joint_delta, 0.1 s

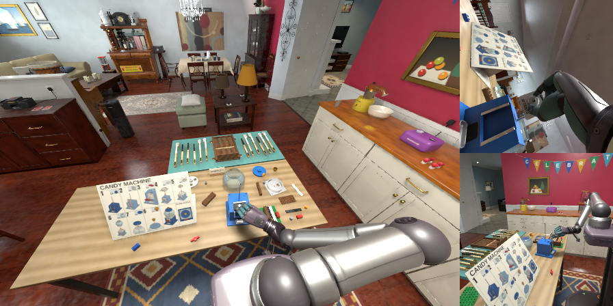R joints 88 79 33 134 -111 -52 -50, 381 12 167, 86 29 -42, 7 74 66, 10, tips 16 29 124, 15 63 125, 7 45 63, -10 43 56, -22 42 51. Torso joints 755. Base. Camera 23 135 853, 74 -15 -66, -20 -98 0

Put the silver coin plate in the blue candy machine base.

R491491487480481486538490t502520494i503480493m500500501r500500500l501499500 B500500500
